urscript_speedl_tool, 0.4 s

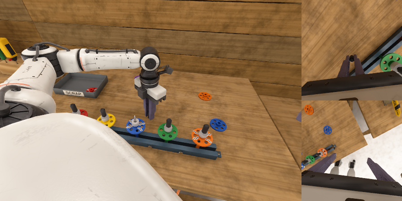R 373 222 148, 0 100 0, 66 0 -75, 128. L -5 454 411, 0 100 -1, 66 0 -75, 17. Base. Head 49 42. Camera 514, 0 67 74, 100 0 0

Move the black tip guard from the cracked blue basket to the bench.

speedl(in_tool([0.000, 0.000, 0.000, 0.00, 0.00, 0.00]), a=5) # right
rq_move(0) # right
speedl(in_tool([0.012, -0.005, 0.098, 0.00, 0.00, -0.03]), a=5) # left
rq_move(255) # left
set_base([0.000, 0.000, 0.000])
set_head([0.00, 0.00])
